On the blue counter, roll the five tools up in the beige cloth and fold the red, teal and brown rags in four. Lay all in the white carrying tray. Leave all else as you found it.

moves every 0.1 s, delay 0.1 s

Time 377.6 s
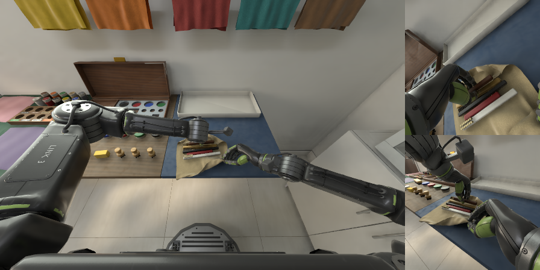C549 R524622320432573499476479595000t516546621i521558625m504554624r488552621l472555609e625579256 L497622346500600502505502400011t515465624i520439625m505440625r487441621l473442610e424558310 E500549

Lt500505500i500496500m500495500r500494500l500495500
Lt500504500r500496500l500496500
Lt500504500i500497500r500496500l500492500
Lt500503501
L499498499t500503501m499499501
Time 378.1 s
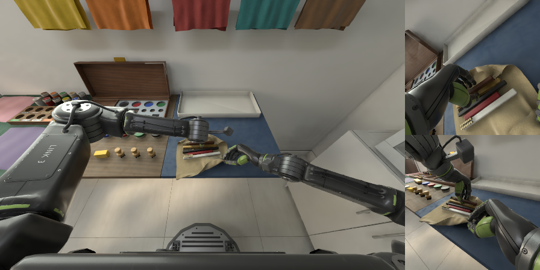C549 R524622320432573499476479595000t516546621i521558625m504554624r488552621l472555609e625579256 L497622346500600502505502400021t515470624i520434625m505434625r487434621l473433610e424558310 E500549

L499496499r500499500
L499493499m500499500
L498491499
L498490499i501500500
L497490497
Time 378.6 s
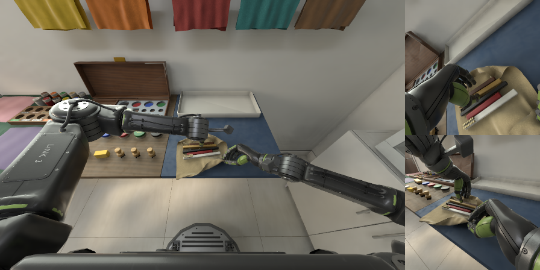C549 R524622320432573499476479595000t516546621i521558625m504554624r488552621l472555609e625579256 L497619346500600502505502400024t515473625i520434625m504433625r487433621l473430610e423557310 E500549

L494491495500499500500
L491492493e492493498
L490492491500498500500e491492498
L491493492
L492496493
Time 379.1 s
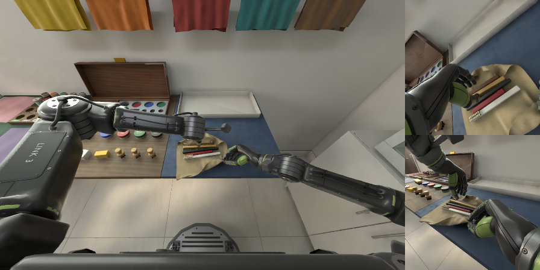C549 R524622320432573499476479595000t516546621i521558625m504554624r488552621l472555609e625579256 L494615343500600502507502400024t515473625i521434625m504433625r487433621l473430610e420554310 E500549

L495496496
hold
hold
L502500498499500500500t500506500i500494500m500495500r500494500l500495500
L504502496t500508500i500492500m500493500r500493500l500493500
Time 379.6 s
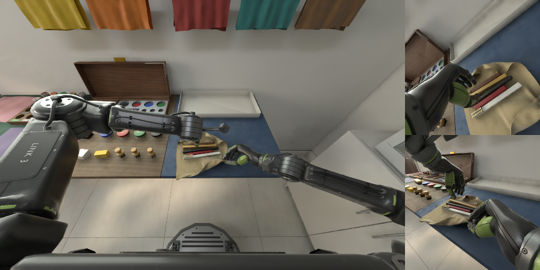C549 R524622320432573499476479595000t516546622i521558625m504554624r488552621l472555609e625579256 L492614342499600502507502400025t515473625i521433625m504433625r487433621l473430610e419553309 E500549

L506504495498500499500t500506500
L507505495
L507505495498500500500
L506505495498500500500
L506504495498500500500
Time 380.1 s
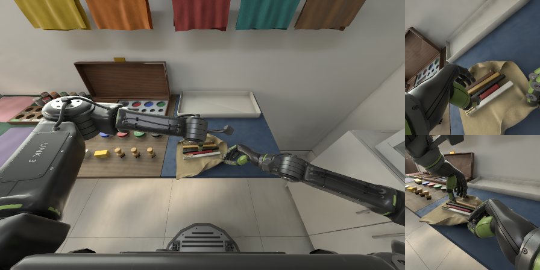C549 R524622320432573499476479595000t516546621i521558625m504554624r488552621l472555609e625579256 L496617339500600498507498400039t515480625i521426625m504426625r487426621l473424610e422555310 E500549

L504504496
L502504498
L500505499
L500504499
L500503498
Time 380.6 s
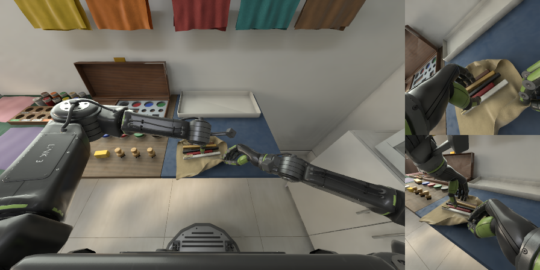C549 R524622320432573499476479595000t516546621i521558625m504554624r488552621l472555609e625579256 L498620338500600497507497400039t515480625i521426625m504426625r487426621l473424610e424557310 E500549

L500503498
L500502499
hold
L499499499
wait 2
L499501499
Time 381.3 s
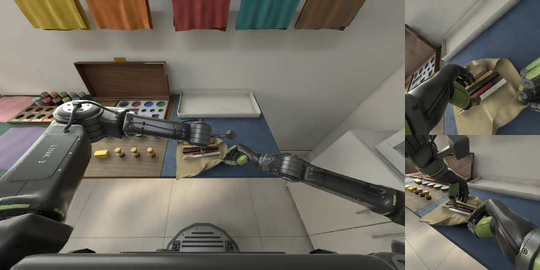C549 R524622320432573499476479595000t516546621i521558625m504554624r488552621l472555609e625579256 L498622338500600497507497400039t515480625i521426625m504426625r487426621l473424610e424558311 E500549

L499502498
L499502498
L499501498500501500500
L499501499
hold
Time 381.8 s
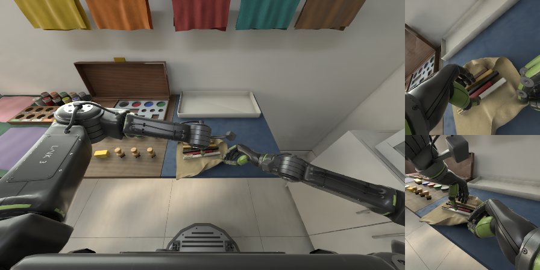C549 R524622320432573499476479595000t516546621i521558625m504554624r488552621l472555609e625579256 L498623338500600497507497400039t515480625i521426625m504426625r487426621l473424610e424559310 E500549

L499501499i500501500
hold
Li499500500
hold
hold
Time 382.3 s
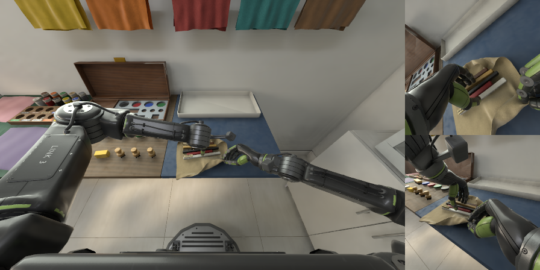C549 R524622320432573499476479595000t516546621i521558625m504554624r488552621l472555609e625579256 L498623338500600497507497400039t515480625i521427625m504426625r487426621l473424610e424559311 E500549

hold
L499501501
L499501503
L499500504i501499501
L498500505i501498501e502496501
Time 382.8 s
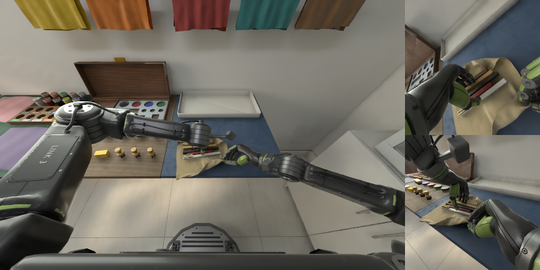C549 R524622320432573499476479595000t516546621i521558625m504554624r488552621l472555609e625579257 L498623339500600497506497400038t515480625i520428625m504426625r487426621l473424610e424559311 E500549

L498501505
L499501505i500498500
L499499504i500499500
L499499503i500500499
Li500501500
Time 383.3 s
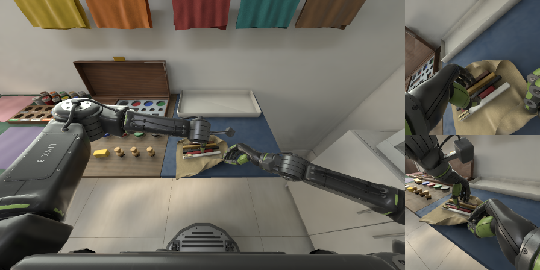C549 R524621320432573499476479595000t516546622i521558625m504554624r488552621l472555609e625578256 L498622342500600497506497400039t515480625i521425626m504426625r487426621l473424610e425557311 E500549

hold
hold
L499497500t500494500i500506500m500505500r500504500l500509500
L499495501
L499494502t500495500i500506500m500505500r500504500l500503500
L499495503t500495500i500505500m500505500r500504500l500502500
